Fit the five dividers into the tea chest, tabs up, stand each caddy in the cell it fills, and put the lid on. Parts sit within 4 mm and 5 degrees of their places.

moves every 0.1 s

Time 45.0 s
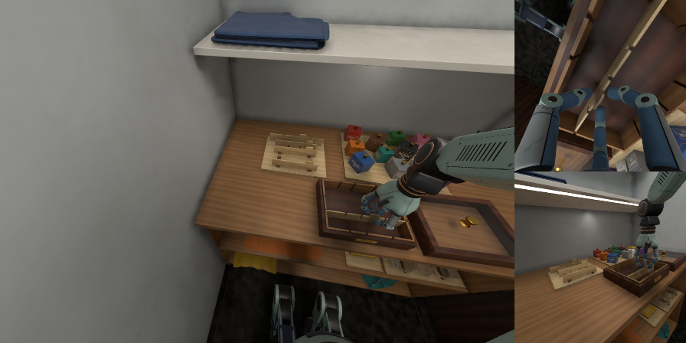C551 R595626308498600499516501599027t500478647i519511647m482510646e561511248

R498483503t500501500
R494483514501500500500
R488489529502500500500
R482494542503501499500
R479498549504501499500
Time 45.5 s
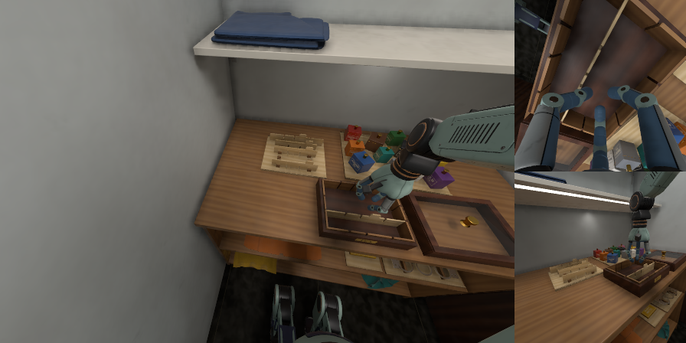C551 R590620320499600502517498599027t500479647i519511647m482510647e561511250

R478500551504500499500
R478500552505500499500
R478500552505500500500
R478500552505500500500
R478501552505501499500
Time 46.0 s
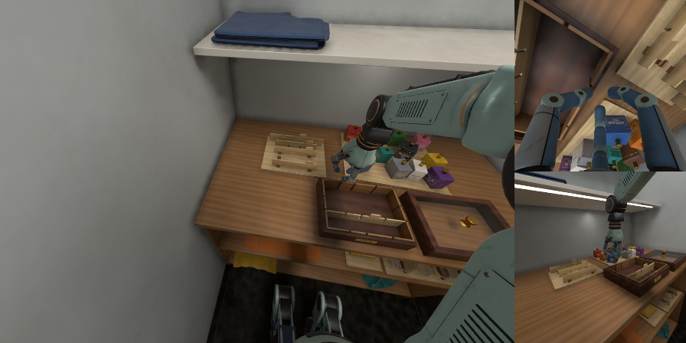C551 R579619348501600509517491598027t500479647i519511647m482510647e561519265

R478500553505501499500
R478500551505500499500
R478500551505500499500
R478500552505500499500
R478501552505500500500
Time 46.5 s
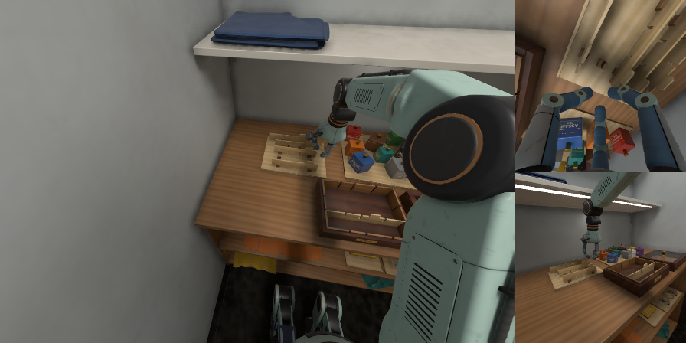C551 R567619377503599516518483597027t500479647i519511647m482510646e559532283

R479501551505500500500
R480500549505500499500
R482500542505500499500
R485501535504501499500
R490501526503500499500
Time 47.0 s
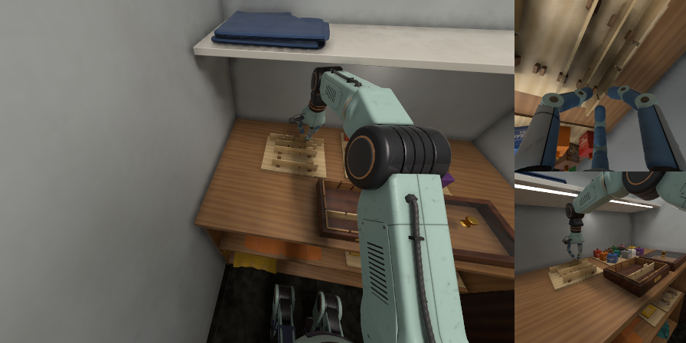C551 R557620401505597523518476595027t500479647i519511647m482510646e554552299

R494502518502500500500
R496501510
R498501504501500500500
hold
hold
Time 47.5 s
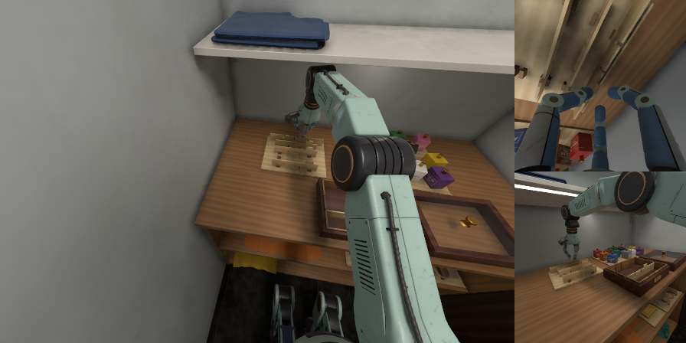C551 R555620406505597525518475595027t500479647i519511647m482510646e553559303

hold
R500503500t500506500i495497500m504498500
R500507500
R500511500t500506500i495497500m504498500
R500513500t500506500i495497500m504498500
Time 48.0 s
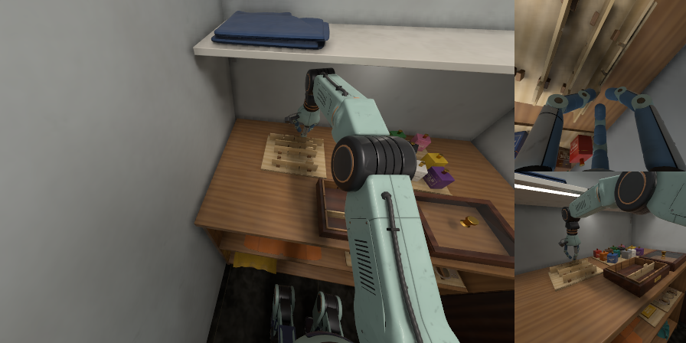C551 R555623406505597525518474595017t500484647i515508647m485509647e553559303

R500510500t500505500i495497500m504498500
R500507500t500506500i495497500m504498500
Rt500502500m505497500
R500502500t500500499i499499499m505497500
Ri500499499m505496500
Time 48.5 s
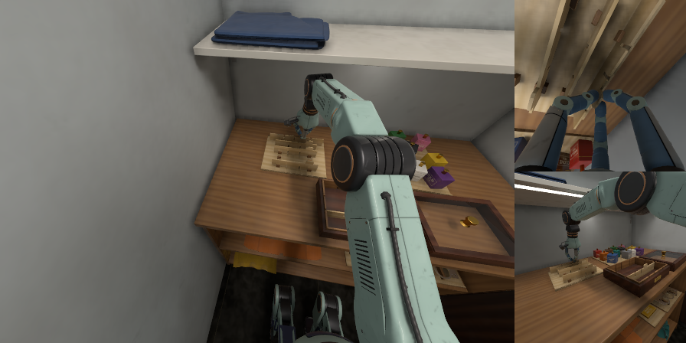C551 R555626406505597525518474595007t500489647i510507648m490507647e553559303

Rm506496499
Rt500502499i497498499m503498498
Rt500506498i493495497m506496496
Rt500509496i490493494m509494493
R500499500m508494494
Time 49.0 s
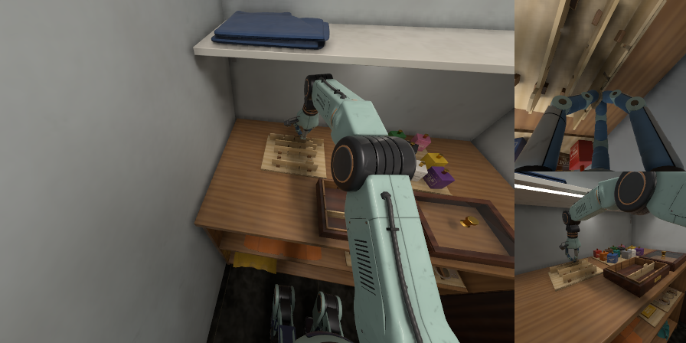C551 R555626406505597525518474595003t500489647i507505646m494505646e553559303

R500496500
R500492500
R500490500
R500490500
R500490500
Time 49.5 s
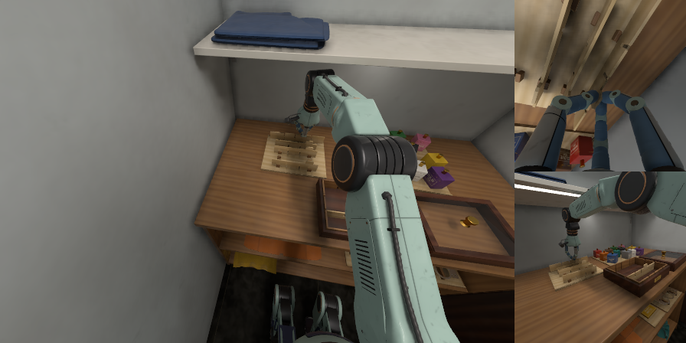C551 R555623406505597525518474595002t500489647i507505646m495505646e553559303

R500491500
R500495500
hold
hold
hold
hold
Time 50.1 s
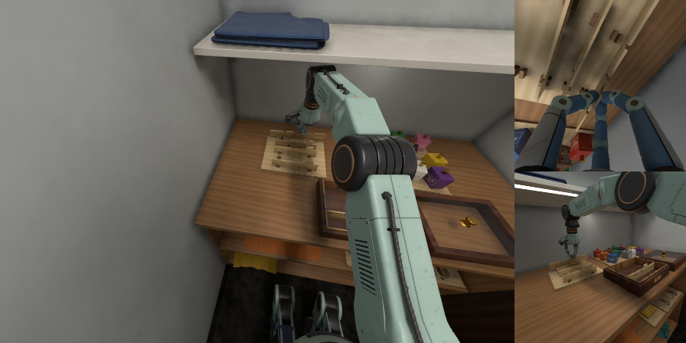C551 R555620406505597525518474595001t500489647i507504646m495505646e553559303

R501491497503500500500t500514493i486491490m514491490
R501483492505500499500t500521488i477486482m522486482
R501482482509500498500t500523486i475485479m525484479
R501487473511500498500
R501488461510500499500t500522486m524484479
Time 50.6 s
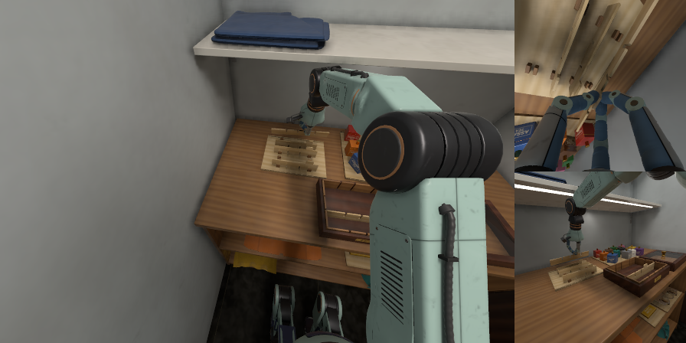C551 R556613397507592539517460590000t500490646i506504645m496504645e553539290

R502491452506500499500
R502497453496500501500
R502503459485500502500
R503505458481500503500
R503502453482500503500
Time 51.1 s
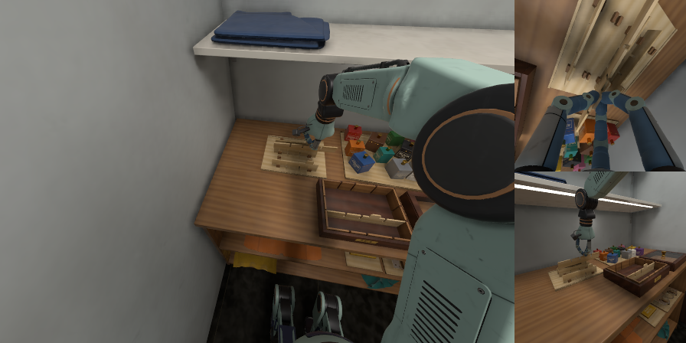C551 R557612373505597525518474595000t500490646i506504645m496504645e554524274

R504497448485500503500
R505495446487500502500
R506494446489500502500
R509493446489500502500
R517494449490499501500
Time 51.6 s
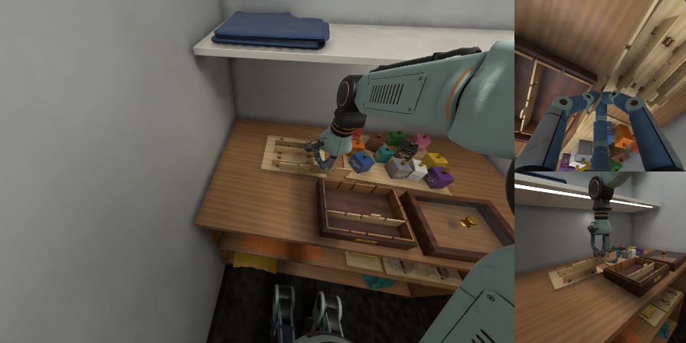C551 R560609344501600506518494598000t500490646i506504645m496504645e556515260

R526495454492499500500
R537498465494500499500
R547499474496500498500
R549500481498499497500
R547501483498499497500
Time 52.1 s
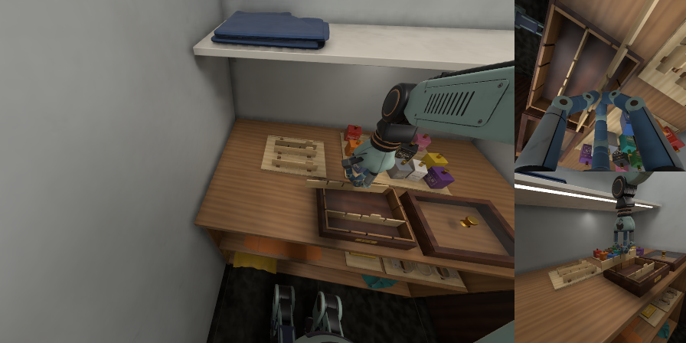C551 R582608327504600500517499599000t500490646i506504645m496504645e558511250

R541501485
R533501488499500498500
R522501492499500498500
R513502496
R507502498
